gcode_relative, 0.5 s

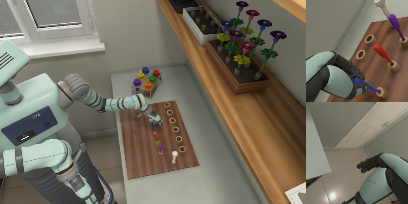R 481 38 363, 0 0 -100, 100 0 0, 81, tips 13 -10 103, 18 89 104, 3 90 105. L 273 528 102, 0 0 -100, -79 -61 0, 6, tips 13 -32 104, 17 -49 105, 3 -51 105. Base. Camera 800 37 1096, -50 45 -74, 66 75 1

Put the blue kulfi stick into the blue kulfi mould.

T1 G91 G1 X0.3 Y0.0 Z-0.1
T2 G91 G1 X-25.6 Y18.7 Z68.8 A-0.1 B0.0 C3.4 S0.0
T2 M100 (thumb) -0.7 3.7 1.9
T2 M100 (index) 0.5 -1.3 1.1
